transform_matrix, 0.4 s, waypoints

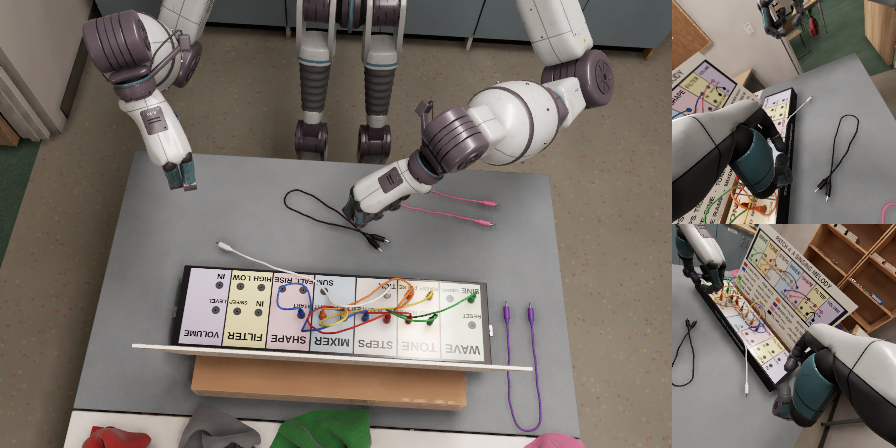R 535 -293 274, -1 -1 -100, 90 43 -1, 12, tips 24 35 133, 26 81 135, 9 54 93. L 560 64 191, 0 1 -100, -43 90 1, 0, tips 24 -46 133, 27 -71 135, 8 -54 93. Base. Camera 1063 -10 1194, -43 0 -90, -5 100 3
right matrix: -0.431 0.903 -0.005 0.535 0.903 0.431 -0.008 -0.293 -0.005 -0.009 -1.000 0.274; gripper: 0.012; thumb: 0.024 0.035 0.133; index: 0.026 0.081 0.135; middle: 0.009 0.054 0.093
left matrix: -0.901 -0.435 -0.003 0.560 -0.435 0.901 0.010 0.064 -0.001 0.010 -1.000 0.191; gripper: 0.000; thumb: 0.024 -0.046 0.133; index: 0.027 -0.071 0.135; middle: 0.008 -0.054 0.093
base: 0.000 0.000 0.000

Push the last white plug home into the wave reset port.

right matrix: -0.431 0.902 -0.005 0.535 0.902 0.431 -0.006 -0.293 -0.003 -0.007 -1.000 0.274
left matrix: -0.999 -0.036 -0.001 0.573 -0.036 0.999 0.004 -0.075 0.001 0.004 -1.000 0.139; thumb: 0.025 -0.046 0.133; index: 0.027 -0.072 0.135
